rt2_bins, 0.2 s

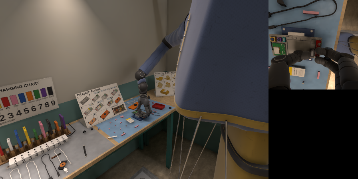R 442 -432 41, 0 0 -100, -88 47 0, 10, tips 0 -18 159, 15 15 160, -15 15 160. Base. Camera 155 648 676, 30 -89 -33, -95 -30 -5

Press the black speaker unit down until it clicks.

0 122 132 129 131 133 128 239 128 129 128 128 128 128 128 128 128 128 128 128
